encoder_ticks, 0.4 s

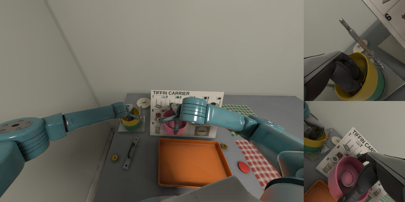R joints 45 44 -52 141 26 -114 81, 390 -204 211, 0 0 -100, 95 -31 0, 96, tips 16 -22 117, 22 113 120, 4 111 124. L joints 78 12 -102 75 37 -52 71, 568 6 84, 3 0 -100, -96 26 -3, 51, tips 16 -13 124, 22 -79 125, 4 -78 125. Torso joints 351. Base. Head -15 44. Camera 132 -21 631, 69 -19 -69, -26 -97 0
2561,2554,1454,3653,2338,755,2966,96,16,-22,117,22,113,120,4,111,124,2932,2188,889,2905,2473,1455,2859,51,16,-13,124,22,-79,125,4,-78,125,351,0,0,2048,1878,2549

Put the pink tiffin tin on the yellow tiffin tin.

2562,2554,1454,3651,2339,756,2965,96,13,-20,117,20,100,124,5,101,125,2935,2187,891,2899,2482,1456,2851,54,15,-14,124,21,-79,125,4,-87,126,351,0,0,2048,1878,2549
